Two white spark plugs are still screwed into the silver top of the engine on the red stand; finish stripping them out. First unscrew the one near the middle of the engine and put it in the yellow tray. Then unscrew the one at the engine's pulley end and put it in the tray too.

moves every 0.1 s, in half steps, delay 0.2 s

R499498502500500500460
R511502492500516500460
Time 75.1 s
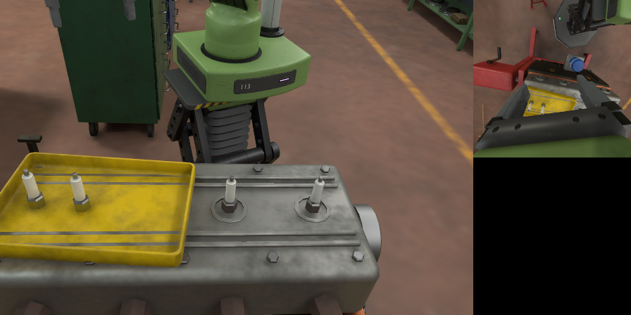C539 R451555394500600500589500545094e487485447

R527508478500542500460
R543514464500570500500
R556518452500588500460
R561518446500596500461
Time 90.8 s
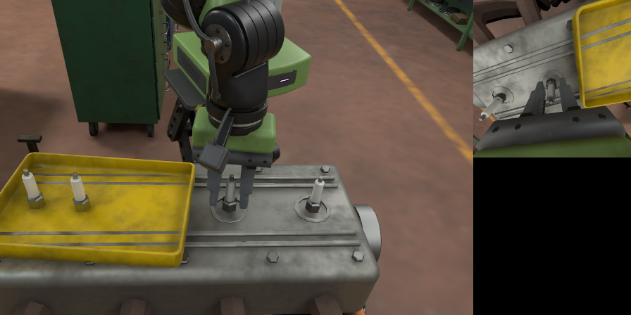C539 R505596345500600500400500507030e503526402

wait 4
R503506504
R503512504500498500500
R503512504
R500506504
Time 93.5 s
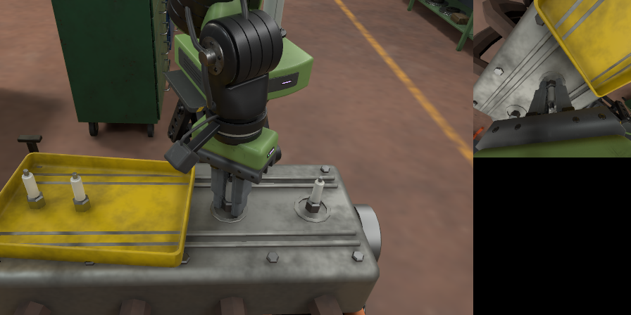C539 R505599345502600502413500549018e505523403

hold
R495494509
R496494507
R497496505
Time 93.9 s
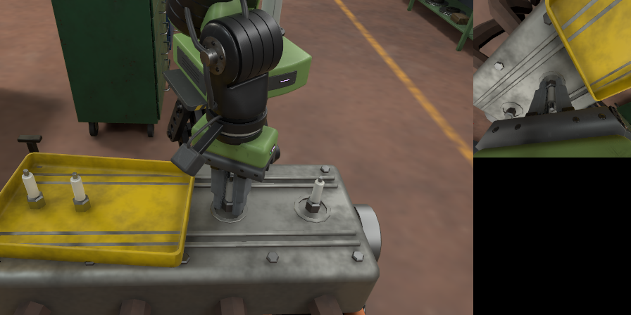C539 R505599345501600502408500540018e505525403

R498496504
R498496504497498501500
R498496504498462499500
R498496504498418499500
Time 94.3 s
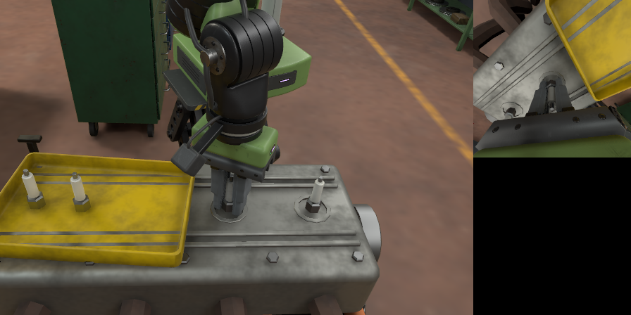C539 R505599345501600502408500539018e504526402

R498496504496392498500
R499496502497386496500
R501498503499386497500
R501498503499388497500
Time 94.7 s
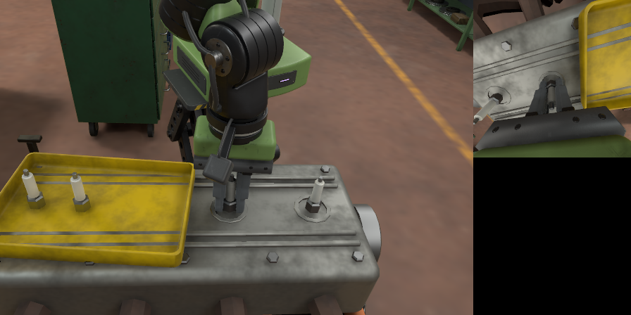C539 R505599345501600502400501492018e502529401

R501496503499422497500
R503494504
R503490504500494500500
R503488504
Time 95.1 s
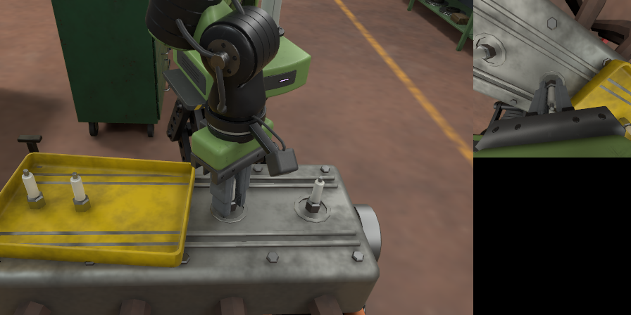C539 R505599345501600501432502427018e497536399

hold
hold
hold
hold
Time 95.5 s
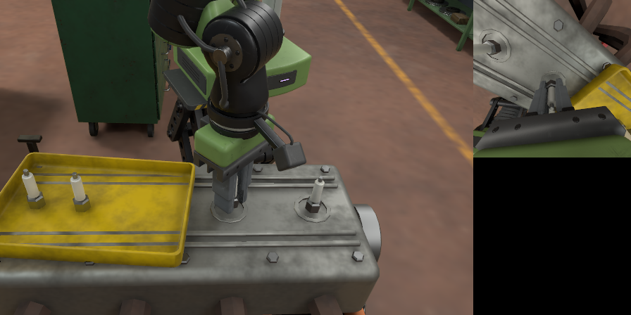C539 R505597345501600502434502425018e497535399

R498478504
R496460504
R487454507
R477460506497504501500
R466470505497526501500e478488507
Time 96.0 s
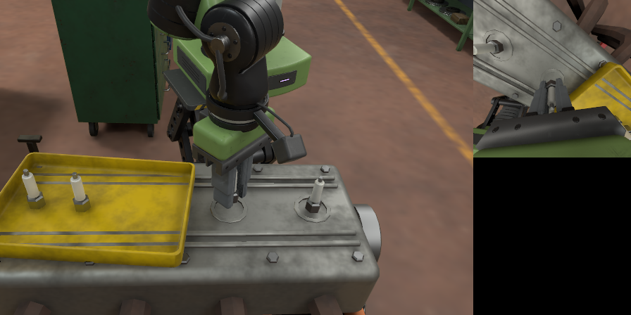C539 R505593345501600501434502425018e497533400

R459482506500554500500e478490507
R454490506500578500500e484482510
R453494508499592502500
R455496509499596502500
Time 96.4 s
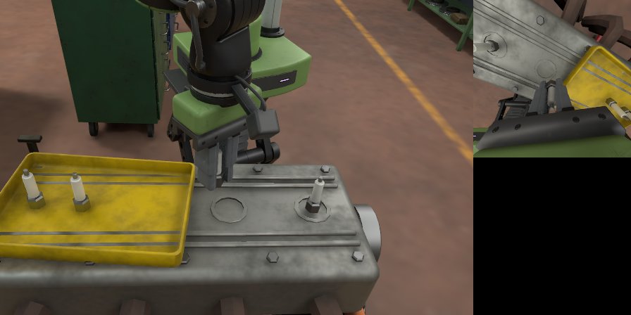C539 R498588346501600500421501439018e493529402

R453496508499598502500
R452496507499598502500
R452496507498598499500
R453498508498598499500
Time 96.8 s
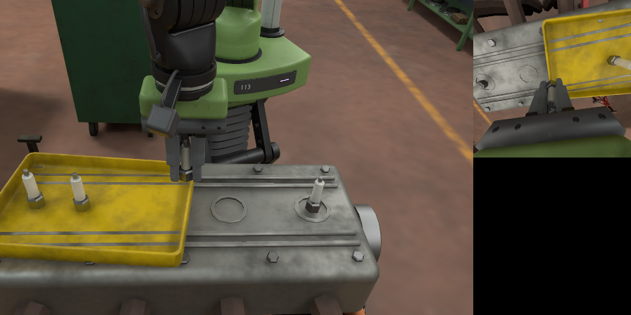C539 R488587347500600500400500503018e491523405

R453498508499598502500
R456502507499596502500
R457510505500594500500
R463520506500582500500
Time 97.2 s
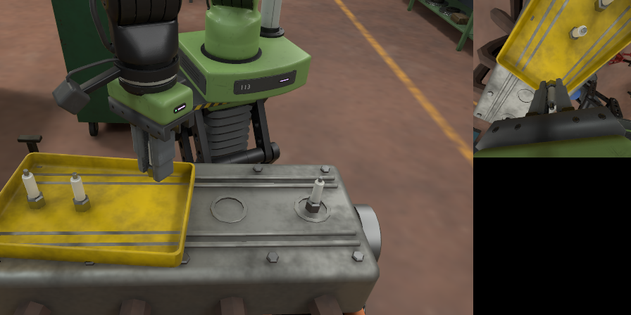C539 R478587348500600499427500568018e489519408

R473530504500562500500
R485534503499534502500
R494532504
R499522502
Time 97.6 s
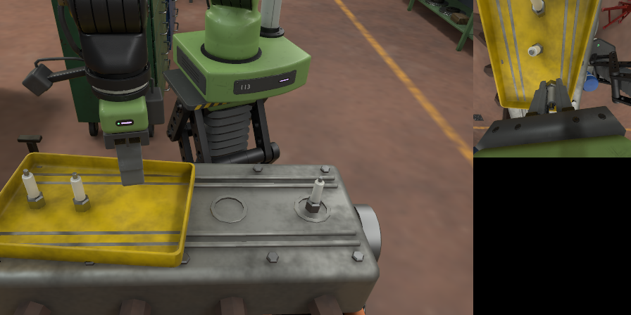C539 R471592349500600500478500598018e487518408

R501510503498500499500
hold
hold
hold
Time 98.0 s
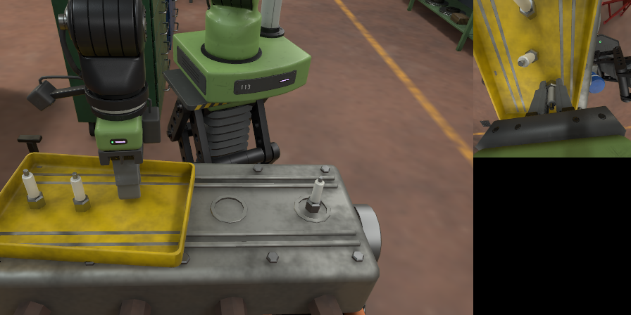C539 R470597349499600499483501599018e487520407

hold
hold
R501498503500500500516
hold
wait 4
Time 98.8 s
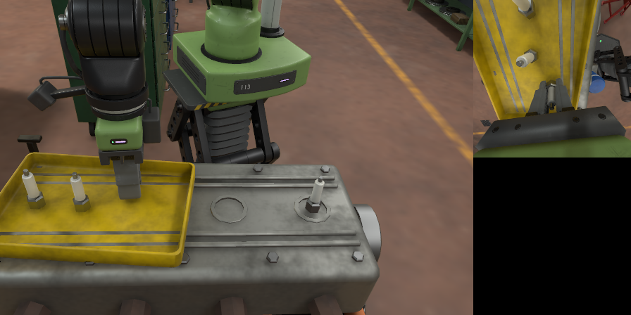C539 R470597349500600499483501599018e487520407

hold
hold
hold
hold
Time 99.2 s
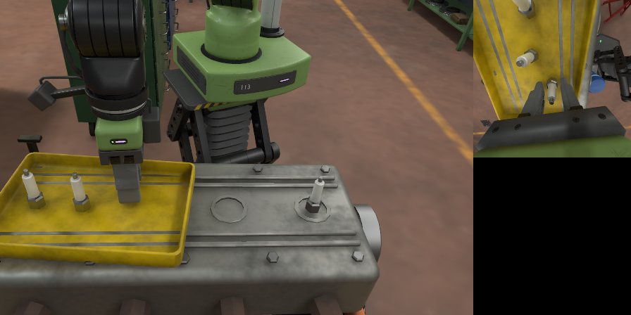C539 R470597349500600499483501599034e487520407

R499474502500526500500
R499450502500556500500
R501432503500582500500
R506428505501596498500
R523434503499604497500
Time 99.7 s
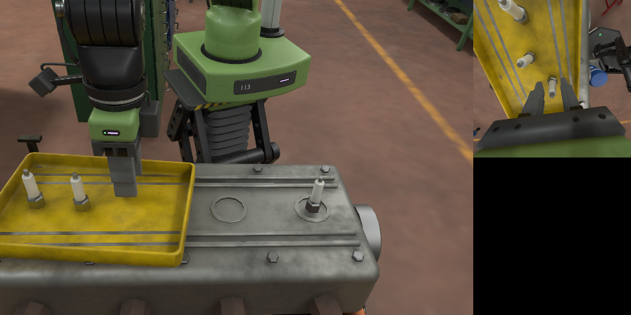C539 R470594349500600499495501600034e487518409

R541446503500604500500
R560468501500604500500
R572488500500604500500
R574498500500604500500
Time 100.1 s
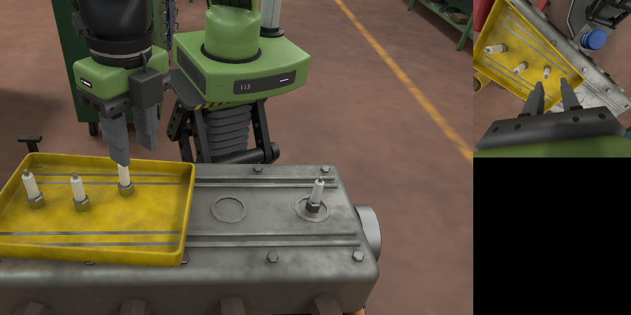C539 R474579349500600499568501573034e489512412

R573498501501604498500
R573496501501604498500
R573498501500604500500
R576500500500604500500
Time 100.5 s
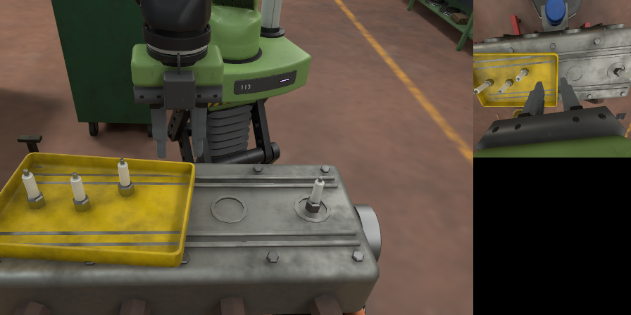C539 R488578348500600499599500516034e497509413

R576498500500604500500e547522486
R574498500500604500500e552528482
R573500501500604500500e556534482
R573498501500606500500e563538482
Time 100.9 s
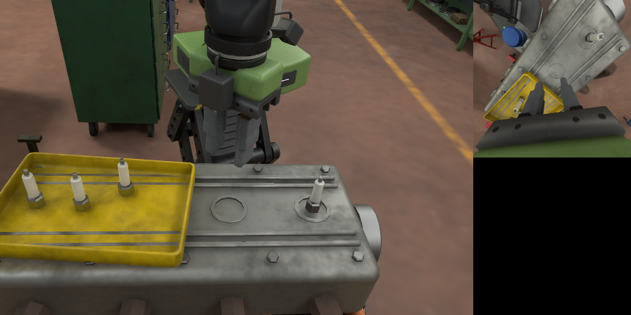C539 R505578348500600500576500436034e506511411

R573500501500606500500e568546485
R572500500498604499500e567552487
R569506501498604499500e564558488
R558526500500604500500e554562487
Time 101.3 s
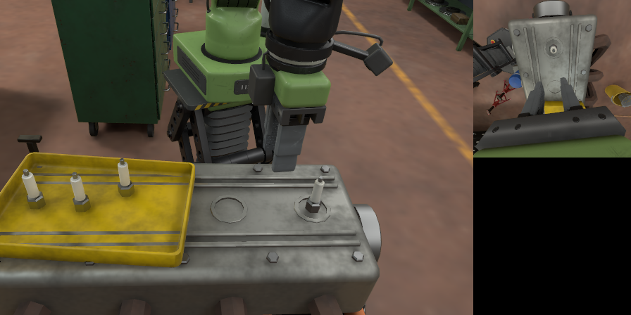C539 R519578347500600500519500402034e518519407

R542546501500602500500e540564487
R521564502500586500500
R505568503500564500500
R497560501500534500500
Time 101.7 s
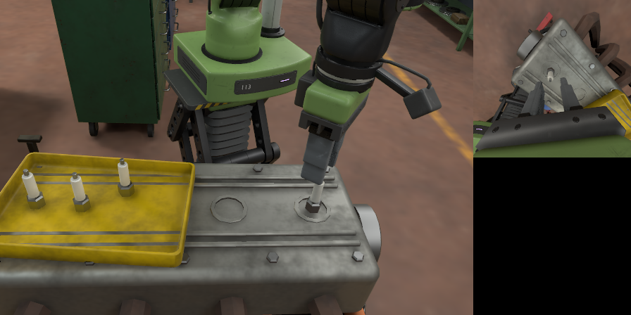C539 R534584347500600500439499421034e530531405

R495548502
R496530503
R498514504
hold
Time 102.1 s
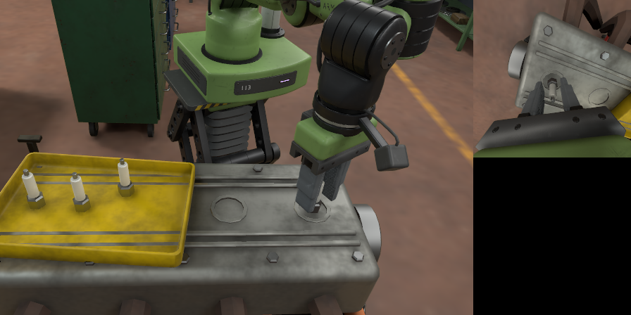C539 R535597347499600500418499442034e532542402

hold
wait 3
R495498502
hold
hold
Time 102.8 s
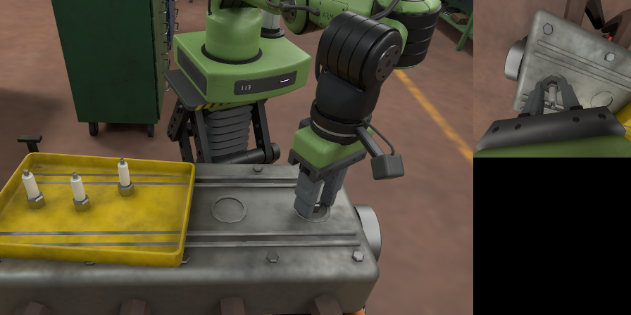C539 R535599347499600500419499442034e532544402

hold
R499498502500500500466
hold
hold
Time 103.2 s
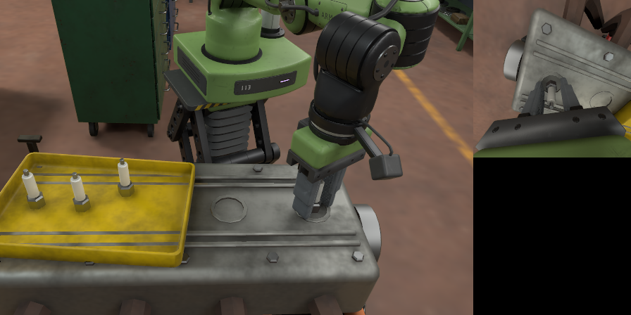C539 R535599347499600500419499442034e532544402

hold
hold
hold
R496496503498494499500
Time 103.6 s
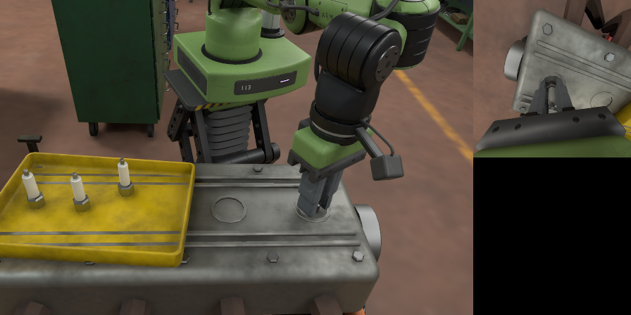C539 R535599347499600500419499442018e532544402

R496496503500456500500
R496496503500414500500
R496496503500392500500e496490500
R496496503500388500500
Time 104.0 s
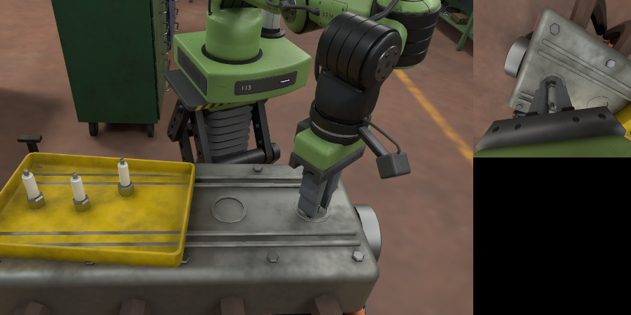C539 R535599347499600500432499427018e532543402

R496496503500390500500
R496496503500390500500
R496496503500390500500
R496496503500390500500e488480501
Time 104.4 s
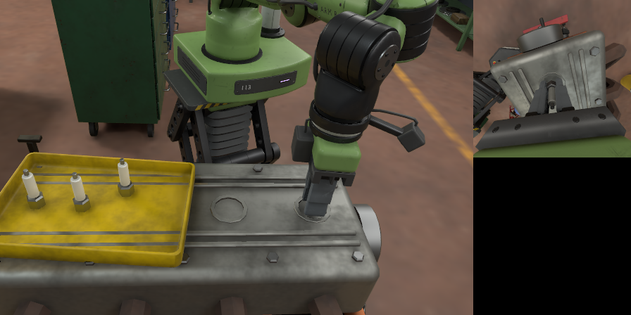C539 R535599347500600499505499400018e531540402

R496496503500390500500
R496496503499390502500
R496496503499390502500
R497496501499392502500
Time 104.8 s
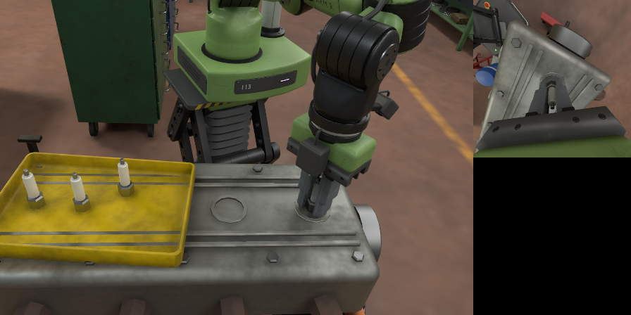C539 R535599347500600499575499434018e528536402

R497496501499390502500
R497496501499390502500
R497496501499390502500
R497496501499392502500
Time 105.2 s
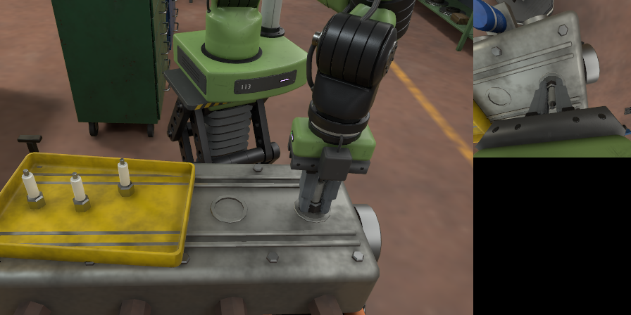C539 R535599347501600500600499508018e522528403

R497496501499392502500
R497496501499392502500
R497496501499390502500
R497496501497392501500
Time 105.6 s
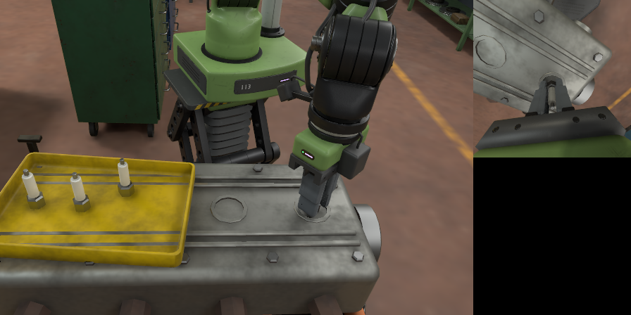C539 R535599347500600500564500577018e520523405

R497496501497392501500
R497496501497392501500
R497496501497390501500
R497496501497390501500
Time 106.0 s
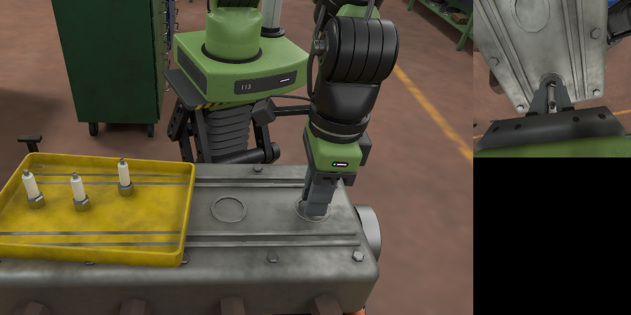C539 R535599347500600500500500600018e520520407

R497496501497392501500
R497496501498392499500
R496496503498392499500
R496496503498398499500
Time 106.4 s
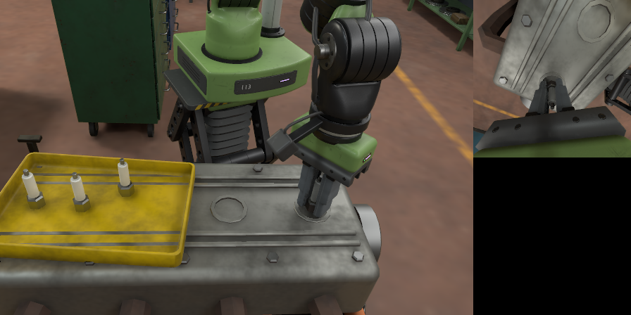C539 R535599347500600500428500569018e521519407

R496496503498434499500
hold
hold
hold
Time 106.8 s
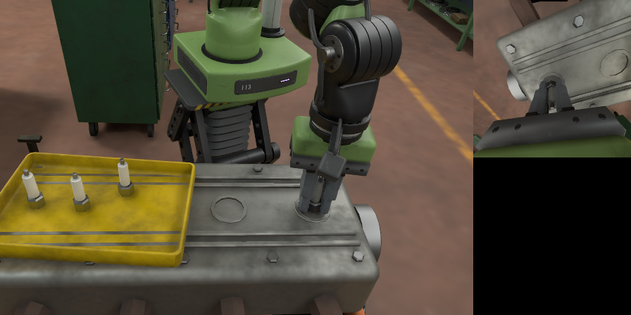C539 R535599347500600500400500508018e521520407

R498498504500500500500
hold
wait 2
R498498504500502500512
hold
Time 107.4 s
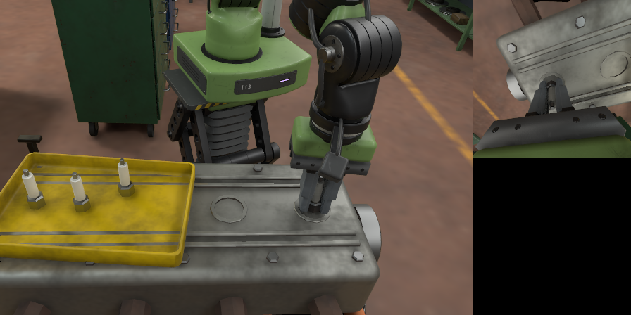C539 R535599347500600500400500507018e522520407

hold
hold
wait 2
R500498500498520499500
R498496499498562499500
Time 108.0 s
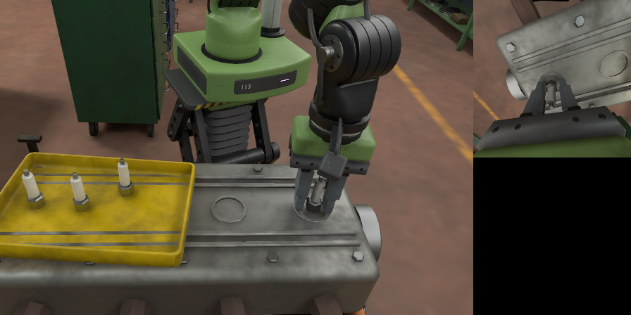C539 R535599347500600500400499507030e522520407

R497496501498598499500
R496496503500614500500
R498498504500616500500
R499498502500614500500
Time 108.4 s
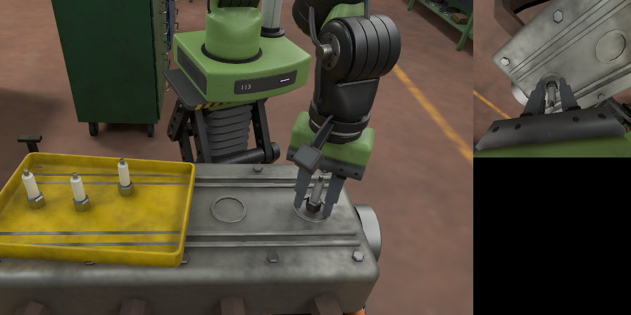C539 R535598347500600499406500535030e521519408

R499498502500614500500
R499498502500614500500
R499498502498614499500
R499498502498614499500
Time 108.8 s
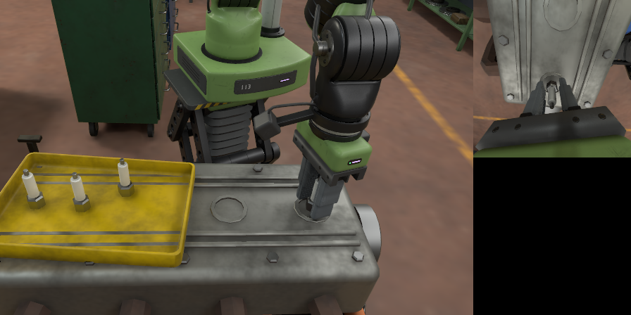C539 R535598347500600500474500596030e520519407

R498498504500614500500
R499498502501614498500
R497498501501614498500e504522488
R497498501500614500500
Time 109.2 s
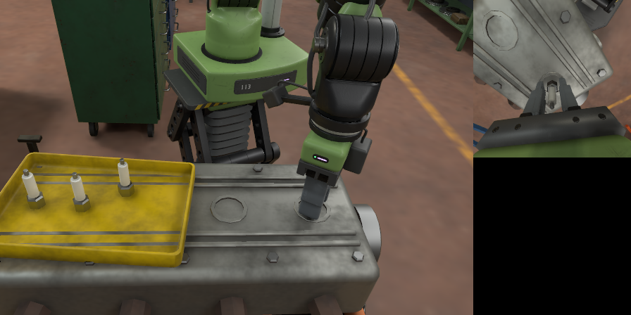C539 R535598347500600499554501584030e520520407

R498498504500614500500
R498498504500614500500e515528492
R498498504500616500500
R500498504500614500500
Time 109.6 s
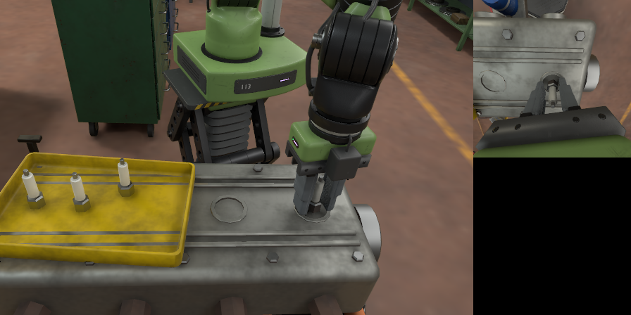C539 R535598347500600500599500516030e520524405

R499496502500614500500
R496498503500614500500e530542493
R498500504500596500500
R499500502500554500500
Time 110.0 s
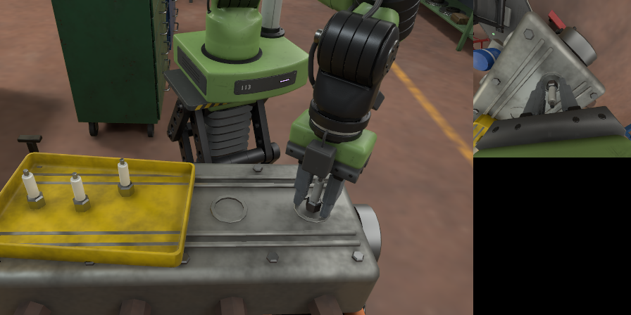C539 R535598347500600500578500437030e524530403

hold
hold
hold
R498498504500498500470
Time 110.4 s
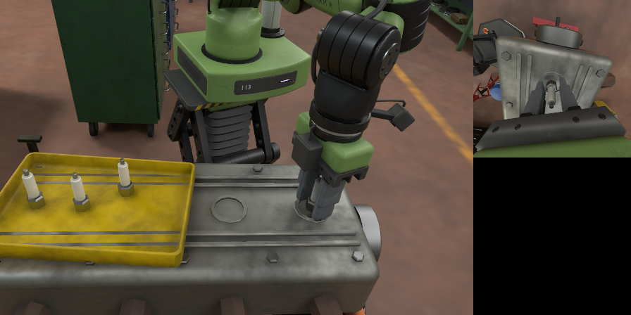C539 R535598346500600500542500409030e528535403

hold
hold
hold
hold
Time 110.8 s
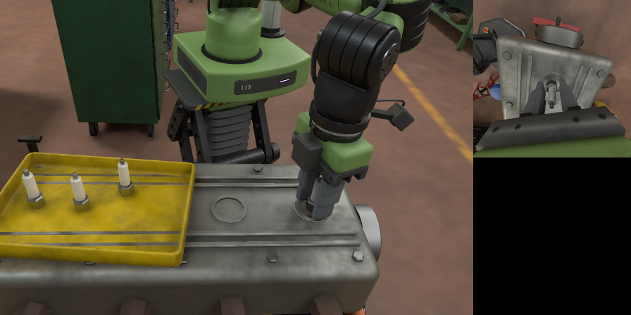C539 R535598347500600500543500410030e528535403

hold
R498498504498484499500
R496498503500440500500
R496496503500402500500
